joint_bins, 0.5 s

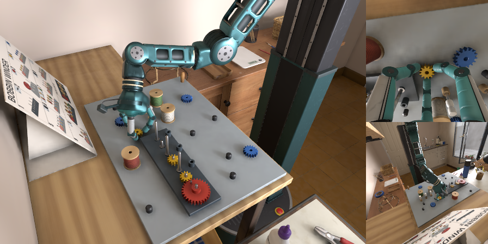R joints 13 28 72 37 -83 114, 564 -44 947, 0 0 -100, -59 -80 0, 33, tips 0 -25 152, 21 12 151, -22 12 151. Torso joints 820. Base. Camera 761 565 1537, -39 -64 -66, -86 51 1

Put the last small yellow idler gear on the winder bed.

128 127 136 127 122 133 19 128 136 124 120 123 123 136 123 123 128 128 128 128
